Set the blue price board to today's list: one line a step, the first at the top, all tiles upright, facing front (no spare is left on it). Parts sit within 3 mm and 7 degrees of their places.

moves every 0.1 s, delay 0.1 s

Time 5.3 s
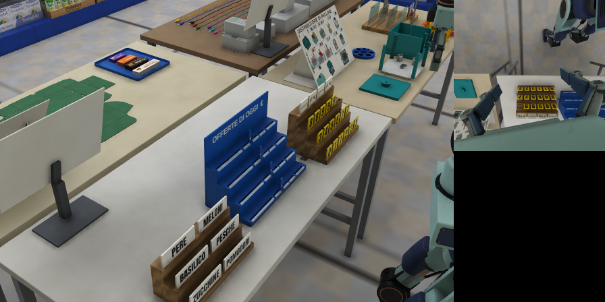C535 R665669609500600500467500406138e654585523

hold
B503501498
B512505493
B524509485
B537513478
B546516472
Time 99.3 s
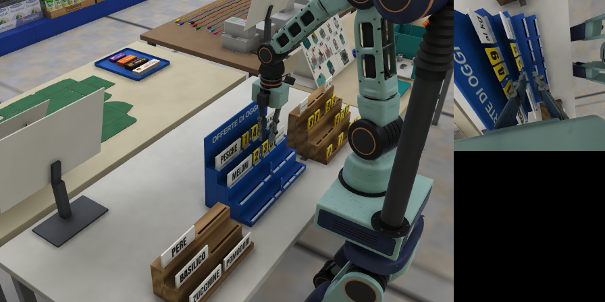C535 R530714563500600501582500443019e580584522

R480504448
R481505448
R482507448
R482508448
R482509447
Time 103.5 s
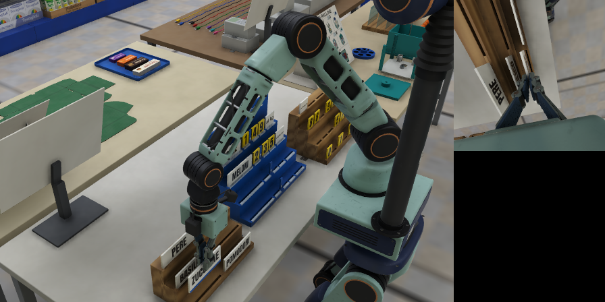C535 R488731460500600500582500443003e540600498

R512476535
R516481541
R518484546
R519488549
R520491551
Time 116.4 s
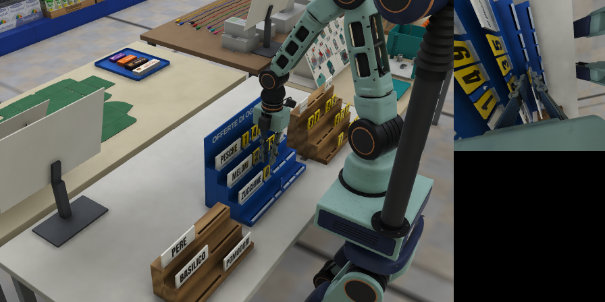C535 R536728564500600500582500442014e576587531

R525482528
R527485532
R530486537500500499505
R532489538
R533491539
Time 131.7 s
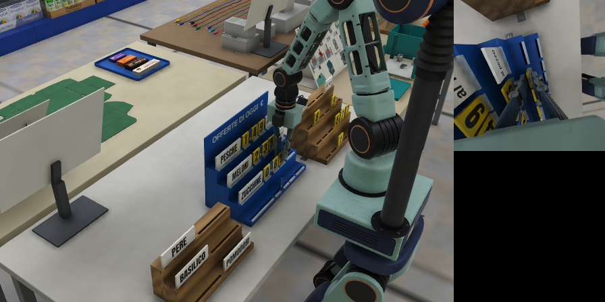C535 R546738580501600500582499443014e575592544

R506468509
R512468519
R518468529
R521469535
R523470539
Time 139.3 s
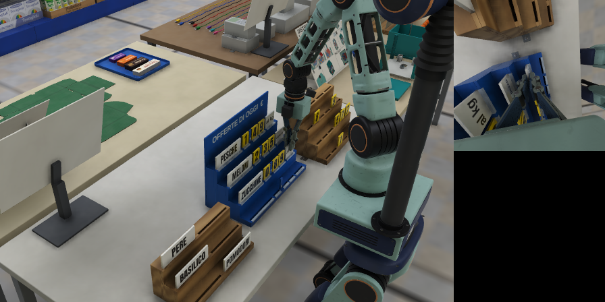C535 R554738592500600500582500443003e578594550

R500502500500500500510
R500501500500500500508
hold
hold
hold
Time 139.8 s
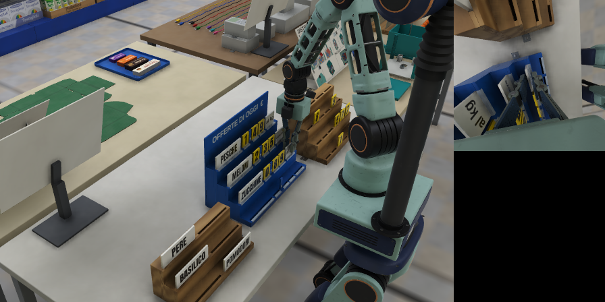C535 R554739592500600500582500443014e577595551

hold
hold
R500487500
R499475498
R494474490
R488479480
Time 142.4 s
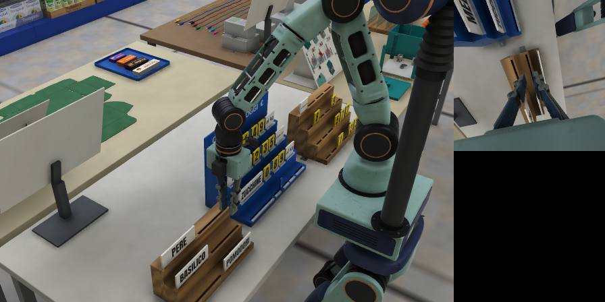C535 R500722493501600501582500443019e560588513

R473507454
R473509456
R473511460
R474513466
R477516474
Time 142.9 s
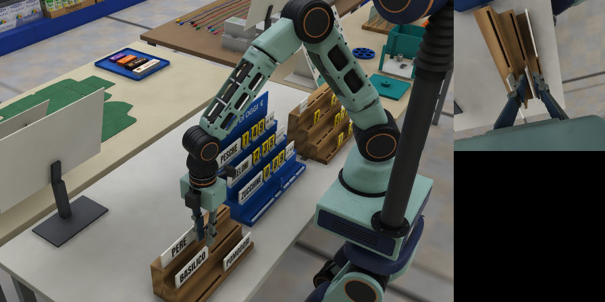C535 R484728468501600500582499443019e540600504

R481519481
R488521490
R496521497
R500515501
R501509501
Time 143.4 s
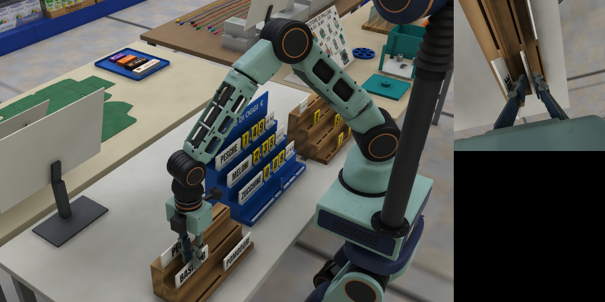C535 R479738463501600500582499443019e531608500

R500504500
R500501500
hold
hold
hold
R500500500500500500481
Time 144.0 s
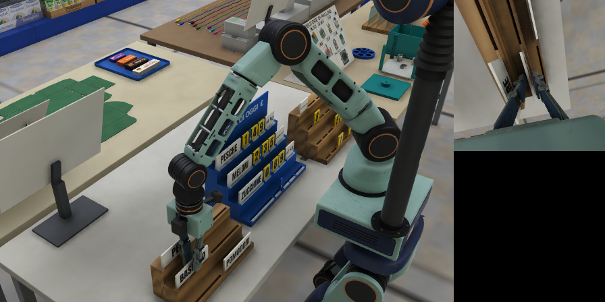C535 R479739463500600500582500443019e531608500

hold
hold
hold
hold
hold
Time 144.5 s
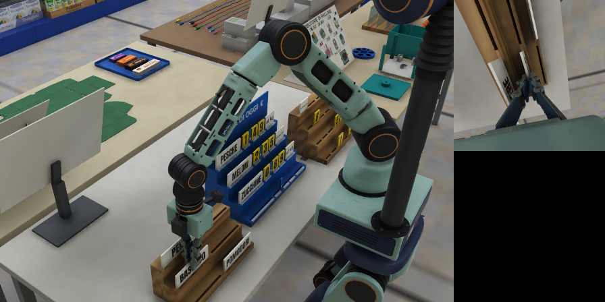C535 R479739463500600500582500443004e531608500

R500493500
R500481500
R504475505
R510476513
R516482523
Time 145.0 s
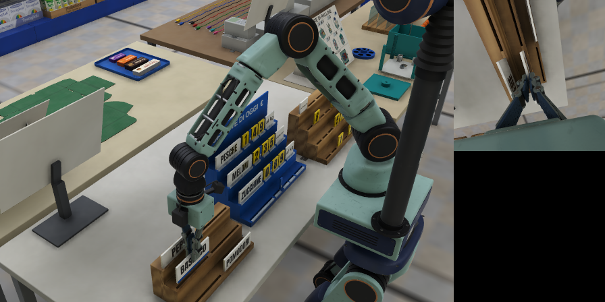C535 R480731464500600500582500443003e534604501

R521487530
R524492536
R527495541
R528499543
R529501545
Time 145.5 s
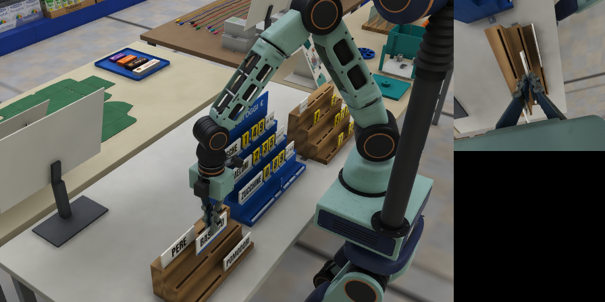C535 R493726483500600499582500443003e548594509

R531503546
R531505546
R530507546
R530508546
R530510545
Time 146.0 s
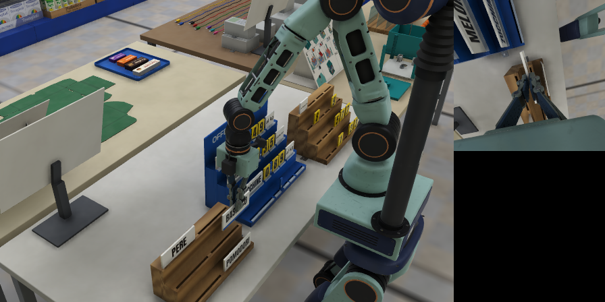C535 R509728508500600499582500443003e561588517

R529511544
R527512542
R525514539
R522516533
R518517527
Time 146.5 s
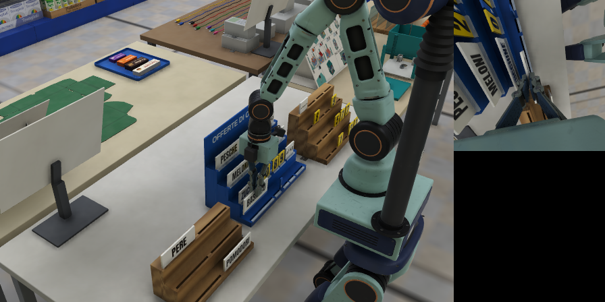C535 R525736532500600499582499443003e566588527

R512519518
R505521508
R501518502
R500510500
R500504500
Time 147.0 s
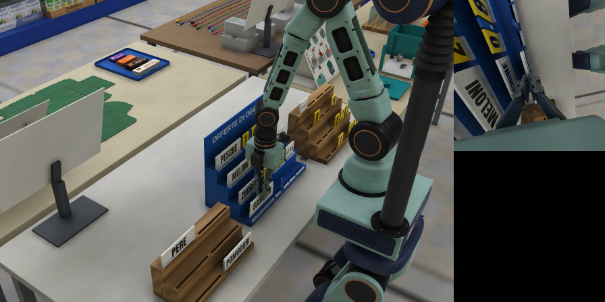C535 R528745536500600499582499443003e558593532

hold
hold
hold
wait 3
R501502499
R501503499
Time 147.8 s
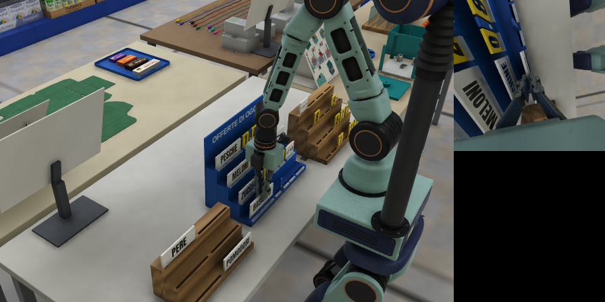C535 R528746536500600499582499443003e558593532

R500505500
R500505500
R500506500
R500505500
R500505500
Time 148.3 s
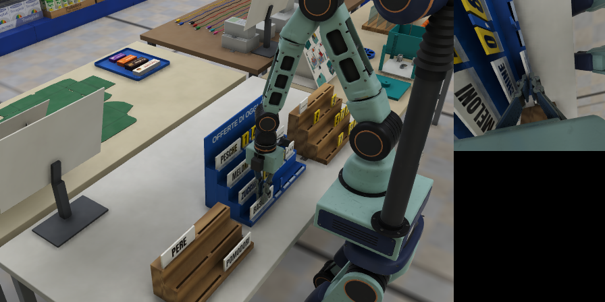C535 R528749536500600499582499443003e554595533

R500504500
R500502500501500500510
R500500500501500500508
R500500500500500500500
hold
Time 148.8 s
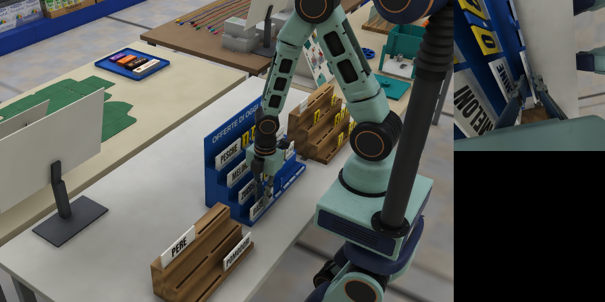C535 R528750536500600500582500443014e553595532

hold
hold
hold
R500487500
R502475501
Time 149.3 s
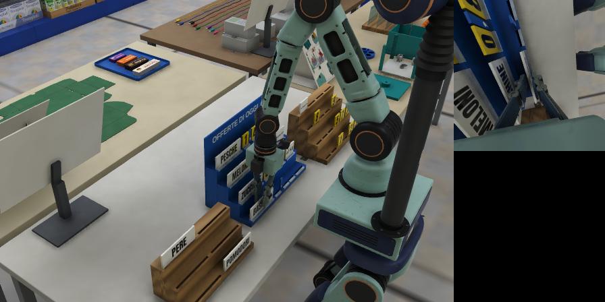C535 R528748536500600500582500443014e555594532

R509474509
R517480519
R524484528
R530487533
R534490538
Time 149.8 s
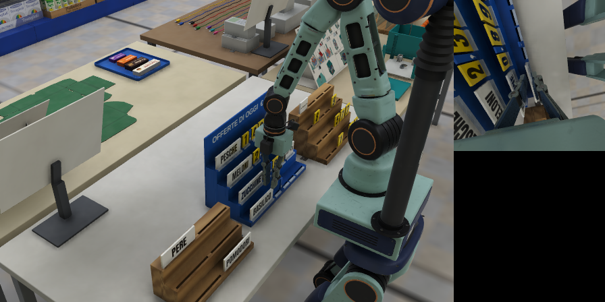C535 R538737547500600500582500443014e573588532

R535493541500500500505
R536495542
R538496543
R538497542
R537498542
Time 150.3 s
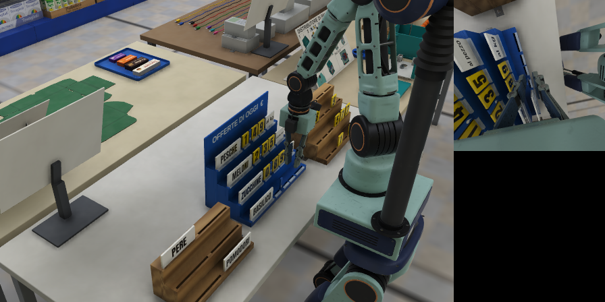C535 R558734570499600499582500443019e586587538

R537500542
R537501542
R536501541
R536502542
R537503543
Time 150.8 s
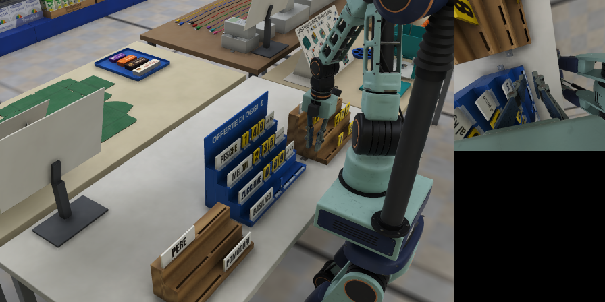C535 R576735590499600499582500443019e594590546

R537504542
R536505541501500499500
R536507542
R534510540
R530511535
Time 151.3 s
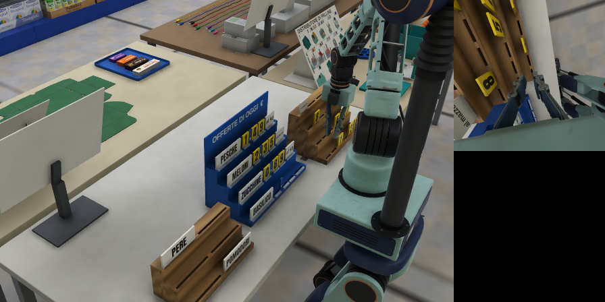C535 R597738615500600499582500443019e606600561

R526514531
R520516524
R511520513
R503521505501500499500
R499516500
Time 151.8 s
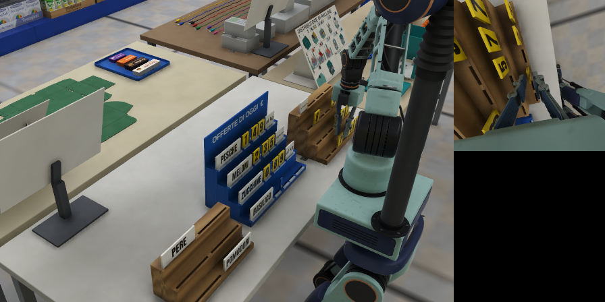C535 R606747626500600499582500443019e612608569

R499508500
R500503499
hold
hold
hold
hold
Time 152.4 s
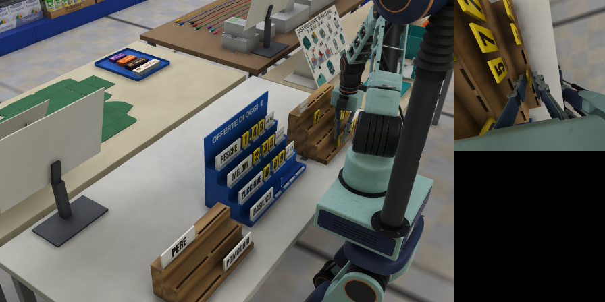C535 R606750626500600500582500443019e611611571

R500500500500500500481
hold
hold
hold
hold
hold
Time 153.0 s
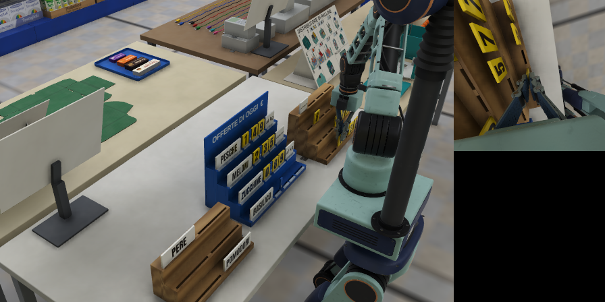C535 R606750626500600500582500443004e611611571

hold
hold
R500494500
R500482500
R497474496
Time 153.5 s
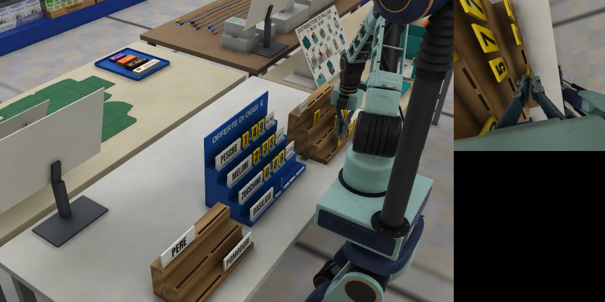C535 R606747626501600500582500443003e611609570

R492474489
R487479481
R482482475
R479485470
R476489466
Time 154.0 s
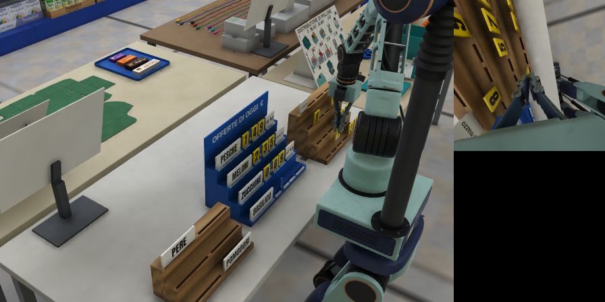C535 R599736617501600501582500443003e608600560

R473491463
R471493461
R469494459
R469496458
R467497457
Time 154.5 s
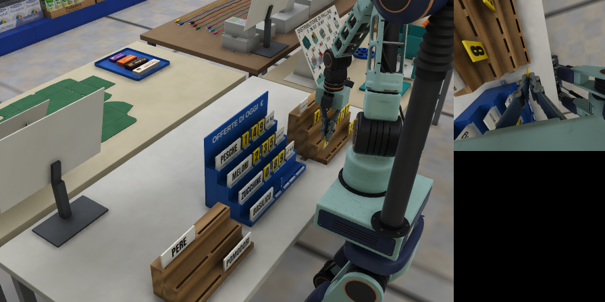C535 R583732593501600501582500443003e597590544

R466499457
R466500458
R467501460
R467502460
R467504463
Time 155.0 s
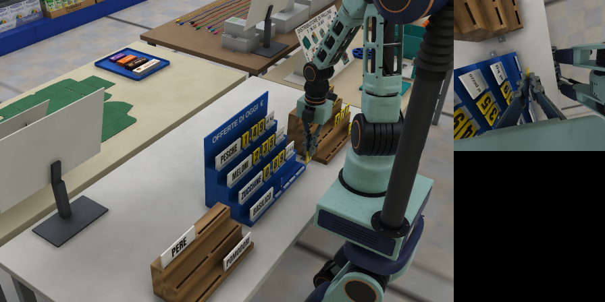C535 R566731573501600501582499443003e590586535

R468505467
R468506471
R470508476
R473510479
R477512486500500501500
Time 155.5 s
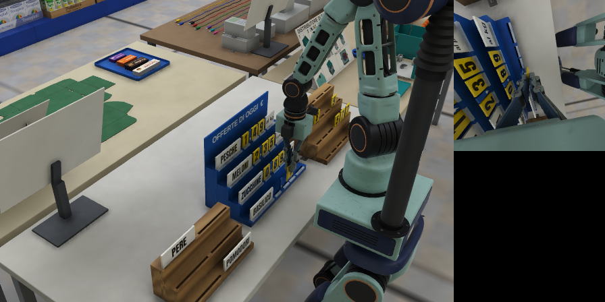C535 R550735556502600500582499443003e582586532

R480514495
R486517501
R493520502
R499518500
R500511500
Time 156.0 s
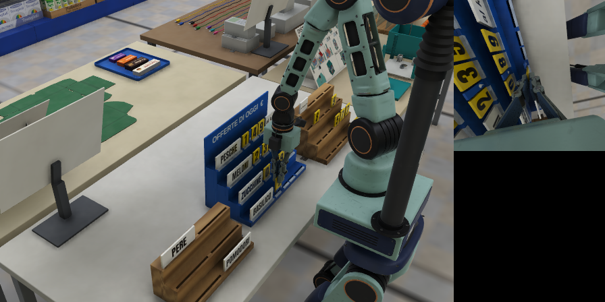C535 R542744554501600500582499443003e571591540

R500504500
R500501500
hold
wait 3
R499500501
R498501503
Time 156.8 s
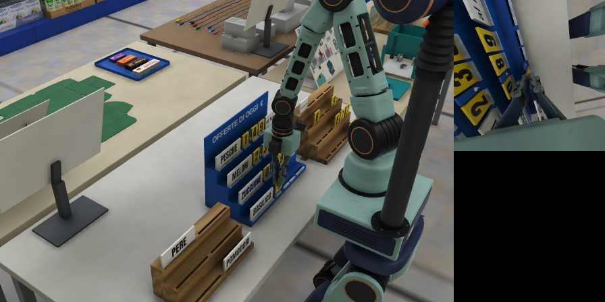C535 R542746554501600500582500443003e568593542

R498502503
hold
R499502500
R500504500
R500506500
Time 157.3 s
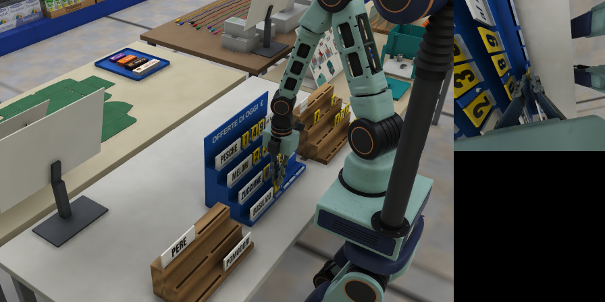C535 R541746555501600500582500443003e567593543

R500506500
R500505500
R500504500
R500504500500500500510
R500502500500500500508
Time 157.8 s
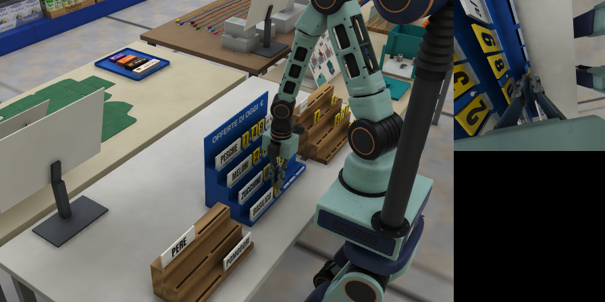C535 R541750555501600500582500443003e564595544

hold
R500500500
hold
hold
hold
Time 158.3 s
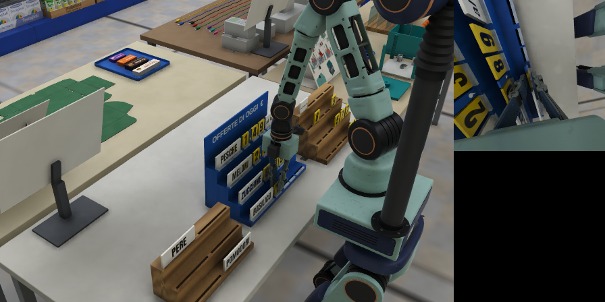C535 R541750555501600500582500443014e564595544

hold
R500487500
R501475501
R507472508
R513477515
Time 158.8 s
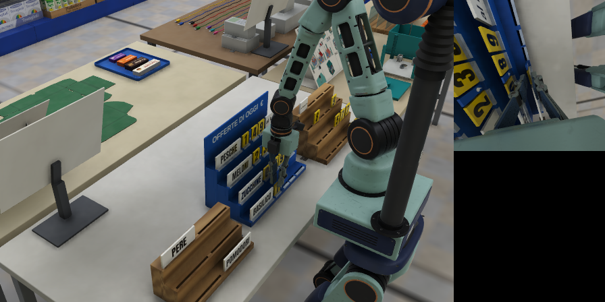C535 R542743555500600501582500443014e573591540

R518480523
R523482529
R527484534
R529486537499500500505
R531487541
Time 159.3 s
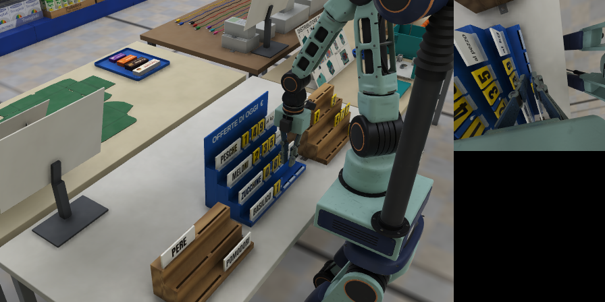C535 R552734568500600500582500443014e584588538

R533489542
R534491542
R534492543
R534493544
R534494543
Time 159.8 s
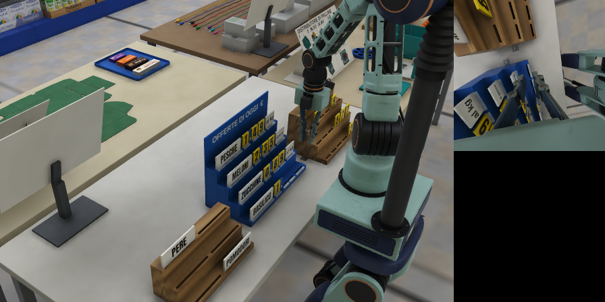C535 R569728591500600499582500443019e595589543

R534495543
R534497543
R533498544
R533498544
R532500544
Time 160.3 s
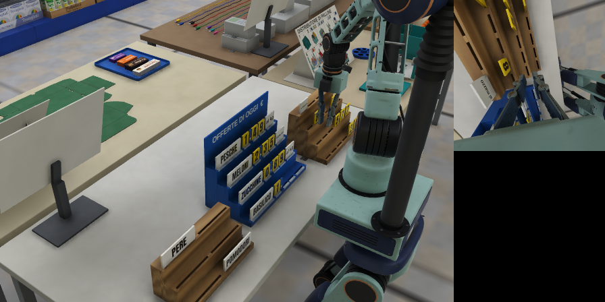C535 R588726615500600499582500443019e603595553

R531502542
R529503542
R526504540
R523507537
R519510533
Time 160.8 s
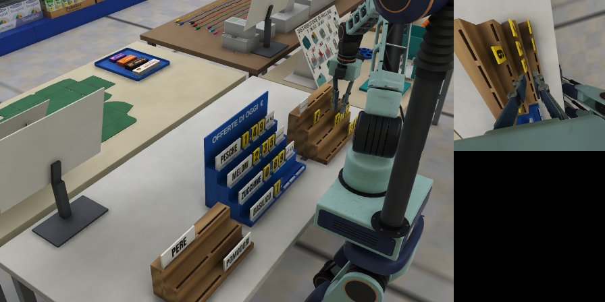C535 R605727640500600499582500443019e612609569

R513513528
R509516523
R504519513
R501521504
R500516500
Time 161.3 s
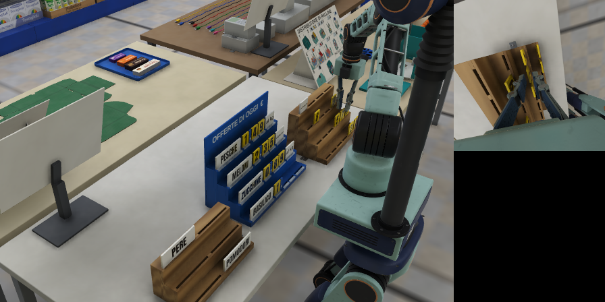C535 R611736652500600499582500443019e614619578

R500509500
R500503500
hold
hold
hold
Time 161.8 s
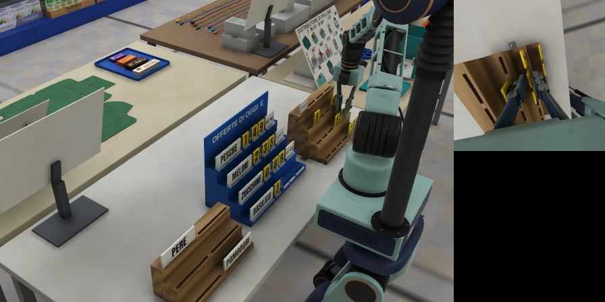C535 R611739651500600500582500443019e614620578

hold
R500500500500500500481
hold
hold
hold
hold
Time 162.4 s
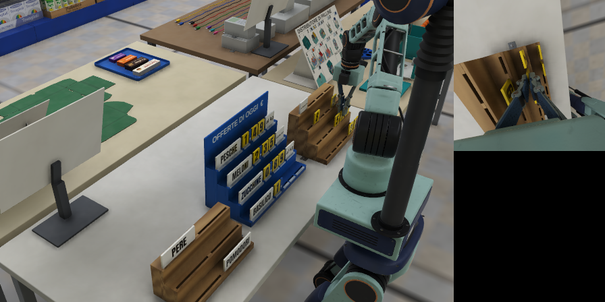C535 R611739651500600500582500443004e614620578

hold
R500493500
R500481500
R500469500
R500462501
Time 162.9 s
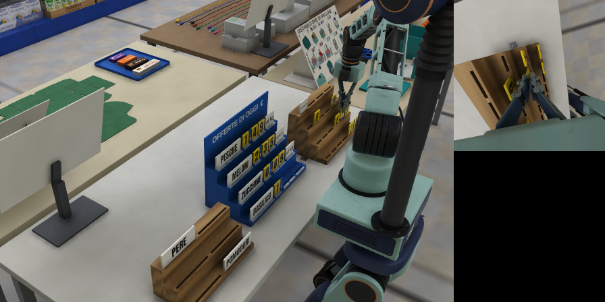C535 R611734651500600500582500443003e614618577

R496462496
R489469487
R482478477
R476486468
R472493461
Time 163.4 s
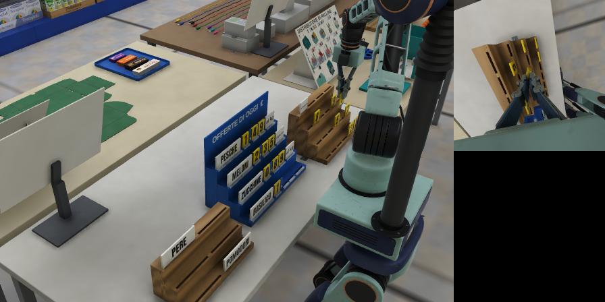C535 R604717643500600500582500443003e610605565

R469499457
R468503455
R468506456
R468508457
R468510456
